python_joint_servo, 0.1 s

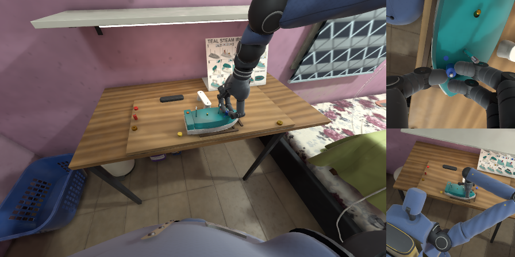R joints 130 38 -115 131 -68 21 156, 581 -138 92, 6 4 -100, 90 43 7, 4, tips 0 -16 159, 15 15 161, -15 6 158. Torso joints 464. Base. Head 3 48. Camera 134 -1 478, 67 3 -74, 5 -100 0
arm.servo_j([2.276, 0.658, -2.005, 2.288, -1.187, 0.363, 2.720])
arm.gripper.move(0.004)
arm.move_thumb(0.000, -0.016, 0.159)
arm.move_index(0.015, 0.015, 0.161)
arm.move_middle(-0.015, 0.006, 0.158)
torso.move(0.464)
base.move(0.000, 0.000, 0.000)
head.move(0.045, 0.837)

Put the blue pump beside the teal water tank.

arm.servo_j([2.268, 0.657, -2.007, 2.291, -1.185, 0.352, 2.723])
arm.gripper.move(0.000)
arm.move_thumb(0.000, -0.012, 0.158)
arm.move_index(0.015, 0.007, 0.157)
head.move(0.045, 0.836)
